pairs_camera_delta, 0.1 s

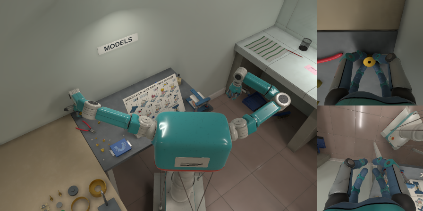R 516 -61 1781, -1 65 76, -100 -3 1, 21, tips 0 -17 123, 17 0 123, 0 17 123, -17 0 123. L -562 57 1850, -6 60 80, -98 -18 6, 22, tips 0 17 122, 19 0 123, 0 -19 122, -17 0 123. Base. Camera 1474, 2 -64 -77

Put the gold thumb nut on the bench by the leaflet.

R: position x=+0 y=+0 z=+0 grip=+7 thumb thumb_x=+0 thumb_y=-4 thumb_z=+0 index index_x=+4 index_y=+0 index_z=+0 middle middle_x=+0 middle_y=+4 middle_z=+0 ring ring_x=-4 ring_y=+0 ring_z=+0 | L: position x=+1 y=-5 z=-4 rotation rx=+0.0 ry=+0.1 rz=+0.0 grip=-15 thumb thumb_x=+0 thumb_y=-10 thumb_z=-4 index index_x=-17 index_y=+0 index_z=-7 middle middle_x=+0 middle_y=+14 middle_z=-6 ring ring_x=+17 ring_y=+0 ring_z=-8 | base forward=+0 left=+0 turn_left=+0.0
